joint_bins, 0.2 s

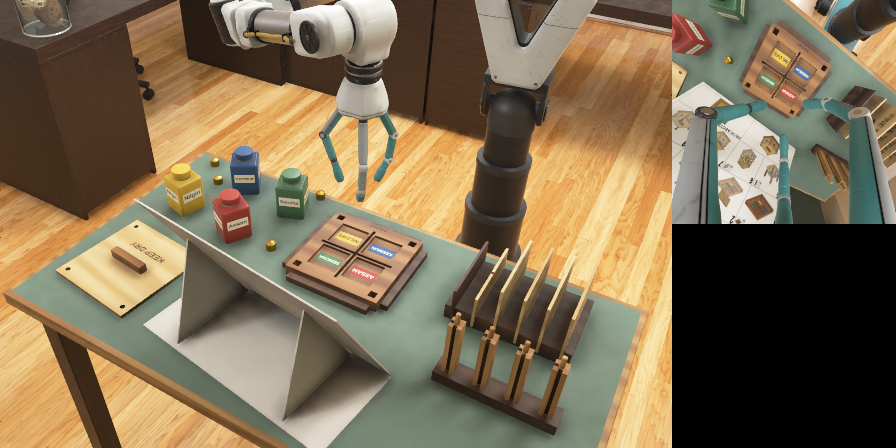R joints 64 54 -59 118 -99 106 153, 404 -196 1029, 0 -1 -100, 7 100 -1, 64, tips 0 -36 200, 34 20 200, -34 20 200. Torso joints 438. Base. Camera 1285 149 1691, -71 -32 -62, -41 91 0

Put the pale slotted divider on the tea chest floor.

137 103 109 125 123 123 155 60 128 135 128 122 125 128 134 125 128 128 128 128 128
